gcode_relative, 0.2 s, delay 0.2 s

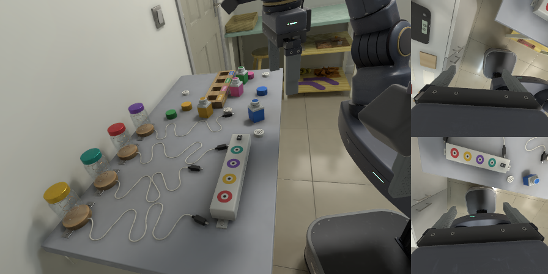R 378 -9 1092, 0 0 -100, 0 -100 0, 110. L 335 338 1073, 0 0 -100, 0 -100 0, 110. Base. Camera 506 445 1296, 9 -81 -58, -98 2 -19

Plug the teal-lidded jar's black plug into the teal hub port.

T1 G91 G1 X0.0 Y0.5 Z0.0
T2 G91 G1 X0.0 Y0.5 Z-0.1
M100 (base) 17.7 -6.2 4.3
